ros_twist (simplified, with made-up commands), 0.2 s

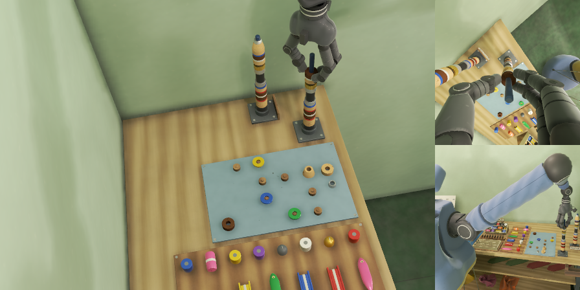R 516 -734 242, 0 0 -100, -80 60 0, 21, tips 0 -23 176, 15 20 177, -15 21 177. Base. Camera 696 201 1220, 5 -60 -80, -99 6 -11

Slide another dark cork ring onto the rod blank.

twist: {linear: {x: 0.000, y: 0.000, z: 0.000}, angular: {x: 0.00, y: 0.00, z: 0.00}}
gripper: {position: 0.024}
thumb: {thumb_x: 0.000, thumb_y: -0.026, thumb_z: 0.005}
index: {index_x: 0.000, index_y: 0.026, index_z: 0.005}
middle: {middle_x: 0.000, middle_y: 0.026, middle_z: 0.004}
cmd_vel: {linear: {x: 0.000, y: 0.000}, angular: {z: 0.00}}
